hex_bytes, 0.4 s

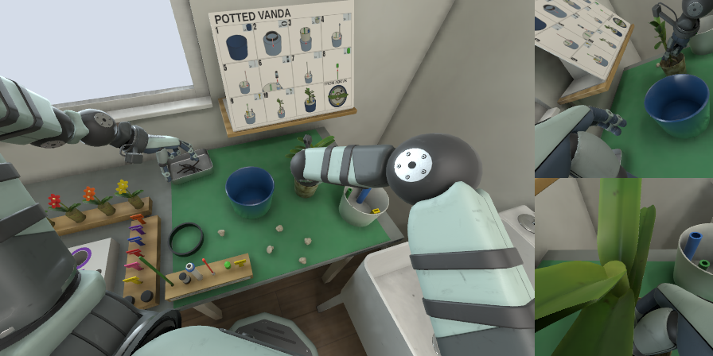R 128 544 472, -35 63 69, 89 45 4, 0, tips 7 43 100, 16 36 103, 5 38 52, -8 37 47. L -228 428 378, 21 97 -14, -56 0 -83, 76, tips 13 6 104, 20 -84 105, 5 -82 105, -8 -34 55. Base. Head 15 51. Camera 1445, 0 78 62, 100 0 0

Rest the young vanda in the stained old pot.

7F280E5A9800800800FEF7FF7C68068018457FC8008008008008008007D793696C6E96F9B327438037538037FF8B68027FE8B7800800800800800800800800800
